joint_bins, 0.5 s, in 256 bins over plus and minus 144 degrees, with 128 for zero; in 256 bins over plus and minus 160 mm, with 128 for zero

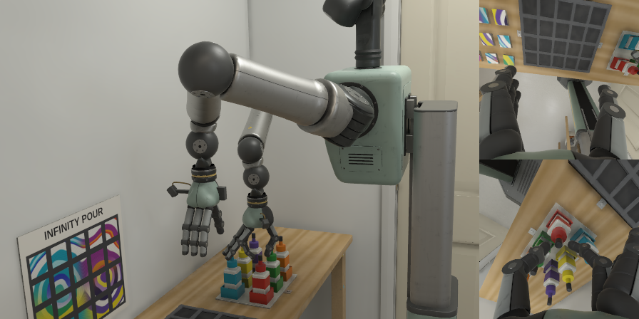R joints 90 12 -117 113 -64 -10 151, 372 -26 975, -1 0 -100, 78 62 -1, 28, tips 0 -24 145, 23 103 129, 0 22 147, -23 99 132. L joints 128 54 -133 134 -68 7 -107, 393 276 1125, 0 0 -100, 0 -100 0, 126, tips 0 76 145, 23 -74 147, 0 -74 147, -23 -74 147. Torso joints 906. Base. Camera -158 1394 1575, 37 -91 -20, -93 -37 -4

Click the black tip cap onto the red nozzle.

128 128 128 128 128 128 128 57 128 128 128 128 128 128 128 128 128 128 128 128 128 128 128 128 128 128 128 255 128 128 128 128 128 128 128 128 128 128 128 128 128 128 128 128
